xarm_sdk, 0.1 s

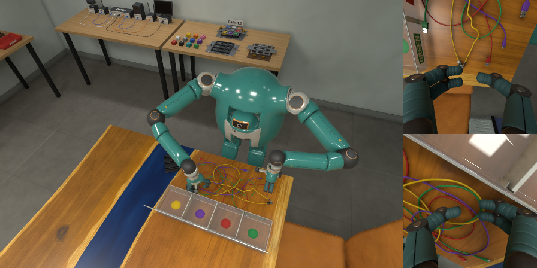R 431 -131 773, -11 17 -98, 50 -84 -20, 28, tips 0 -23 130, 12 22 131, -12 22 131. L 346 208 875, 1 0 -100, -100 -6 -1, 22, tips 0 20 130, 12 -19 131, -12 -19 130. Base. Camera 1056 182 2017, -60 -28 -75, -37 93 -4
right.set_servo_cartesian([430.8, -130.8, 773.0, -168.4, 0.3, 30.8])
right.set_gripper_position(192)
right.move_thumb(0.0, -23.2, 129.9)
right.move_index(11.5, 22.4, 130.9)
right.move_middle(-11.5, 22.3, 130.6)
left.set_servo_cartesian([345.9, 207.6, 874.9, -179.5, -0.2, -86.5])
left.set_gripper_position(147)
left.move_thumb(0.0, 19.9, 129.7)
left.move_index(11.5, -19.4, 130.9)
left.move_middle(-11.5, -18.6, 130.5)
base.move(0.0, 0.0, 0.0)

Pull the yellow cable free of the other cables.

right.set_servo_cartesian([425.5, -132.8, 773.0, -168.4, 0.3, 30.8])
right.move_index(11.5, 23.1, 130.4)
right.move_middle(-11.5, 22.0, 130.5)
left.set_servo_cartesian([345.8, 207.5, 874.8, -179.5, -0.2, -86.5])
left.move_thumb(0.0, 19.8, 129.8)
left.move_index(11.5, -19.3, 130.9)
left.move_middle(-11.5, -18.2, 130.4)
base.move(0.0, 0.1, 0.0)
